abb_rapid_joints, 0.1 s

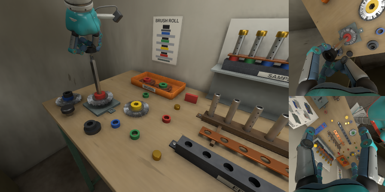R joints 131 73 -83 92 132 -114 -36, 354 -271 559, 0 0 -100, 0 100 0, 126, tips 0 -73 123, 72 0 123, 0 72 123, -72 0 123. L joints 100 79 -107 123 -108 74 -21, 441 384 220, 30 33 -90, 9 -94 -32, 0, tips 0 -23 85, 29 0 126, 0 -30 126, -19 0 91. Torso joints 542. Base. Head 28 31. Camera 155 42 309, 75 40 -52, 47 -88 0
T_ROB_R: MoveAbsJ [130.5,73.1,-83.3,92.2,131.7,-114.0,-35.9], vmax, fine, tool0;
T_ROB_R: g_MoveTo 126.1;
T_ROB_R: Set_thumb [0.0,-72.6,123.2];
T_ROB_R: Set_index [72.4,0.0,123.3];
T_ROB_R: Set_middle [0.0,72.4,123.3];
T_ROB_R: Set_ring [-72.4,0.0,123.3];
T_ROB_L: MoveAbsJ [99.8,79.3,-107.4,122.8,-108.1,74.4,-21.1], vmax, fine, tool0;
T_ROB_L: g_MoveTo 0.0;
T_ROB_L: Set_thumb [0.0,-23.1,85.2];
T_ROB_L: Set_index [29.2,0.0,125.7];
T_ROB_L: Set_middle [0.0,-29.5,125.8];
T_ROB_L: Set_ring [-19.3,0.0,90.7];
Set_torso [542.4];
Set_base [0.0,0.0,0.0];
Set_head [27.8,31.5];

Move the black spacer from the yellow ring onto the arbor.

T_ROB_R: Set_ring [-72.3,0.0,123.3];
T_ROB_L: MoveAbsJ [97.8,78.3,-107.8,122.0,-109.3,73.4,-19.9], vmax, fine, tool0;
T_ROB_L: Set_thumb [0.0,-23.7,85.6];
T_ROB_L: Set_index [14.2,0.0,121.1];
T_ROB_L: Set_middle [0.0,-15.2,121.9];
T_ROB_L: Set_ring [-19.7,0.0,90.5];
Set_head [27.7,31.5];
